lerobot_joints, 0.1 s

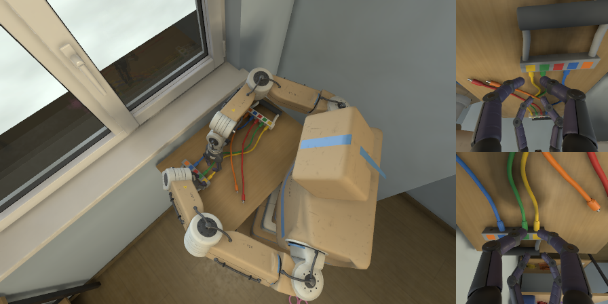R joints 106 4 -100 84 -68 8 20, 439 -21 86, 12 21 -97, -88 47 0, 16, tips 0 -17 146, 0 16 147. L joints 108 2 -119 59 -55 45 -48, 465 54 85, -17 -35 -92, 90 -44 0, 26, tips 0 22 146, 0 -21 147. Torso joints 393. Base. Camera 233 278 1061, 15 -37 -92, -94 -33 -2
{"right_j1.pos": 105.7, "right_j2.pos": 4.2, "right_j3.pos": -100.4, "right_j4.pos": 83.7, "right_j5.pos": -68.3, "right_j6.pos": 8.5, "right_j7.pos": 19.9, "right_grip.pos": 13, "right_thumb_x.pos": 0.0, "right_thumb_y.pos": -16.6, "right_thumb_z.pos": 146.0, "right_index_x.pos": 0.0, "right_index_y.pos": 16.4, "right_index_z.pos": 146.5, "left_j1.pos": 107.9, "left_j2.pos": 2.2, "left_j3.pos": -119.4, "left_j4.pos": 59.4, "left_j5.pos": -55.1, "left_j6.pos": 45.2, "left_j7.pos": -47.9, "left_grip.pos": 20, "left_thumb_x.pos": 0.0, "left_thumb_y.pos": 21.6, "left_thumb_z.pos": 145.8, "left_index_x.pos": 0.0, "left_index_y.pos": -20.6, "left_index_z.pos": 146.7, "t1.pos": 393.3, "forward.pos": 0.0, "left.pos": 0.0, "turn_left.pos": 0.0}

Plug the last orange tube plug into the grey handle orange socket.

{"right_j1.pos": 105.7, "right_j2.pos": 4.1, "right_j3.pos": -100.3, "right_j4.pos": 83.9, "right_j5.pos": -68.4, "right_j6.pos": 8.4, "right_j7.pos": 20.2, "right_grip.pos": 13, "right_thumb_x.pos": 0.0, "right_thumb_y.pos": -16.4, "right_thumb_z.pos": 145.9, "right_index_x.pos": 0.0, "right_index_y.pos": 16.0, "right_index_z.pos": 146.4, "left_j1.pos": 108.0, "left_j2.pos": 2.6, "left_j3.pos": -119.0, "left_j4.pos": 60.2, "left_j5.pos": -55.2, "left_j6.pos": 44.8, "left_j7.pos": -47.8, "left_grip.pos": 21, "left_thumb_x.pos": 0.0, "left_thumb_y.pos": 21.4, "left_thumb_z.pos": 146.0, "left_index_x.pos": 0.0, "left_index_y.pos": -20.6, "left_index_z.pos": 146.2, "t1.pos": 393.3, "forward.pos": 2.8, "left.pos": -6.7, "turn_left.pos": -0.3}
